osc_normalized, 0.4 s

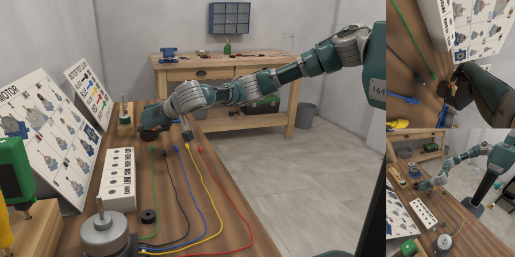R 641 -345 883, -13 -72 -69, 99 -16 -2, 9, tips 17 30 106, 18 64 107, 6 43 75, -10 40 66, -22 39 60. Base. Camera 773 449 1222, -29 -88 -38, -95 32 -1

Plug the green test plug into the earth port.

[0.056, -0.003, -0.030, -0.074, 0.003, -0.015, 0.82, 0.000, 0.000, 0.000, 0.000, 0.000, 0.000, 0.000, 0.000, 0.000, 0.000, 0.000, 0.000, 0.000, 0.000, 0.000, 0.000, 0.000, 0.000]
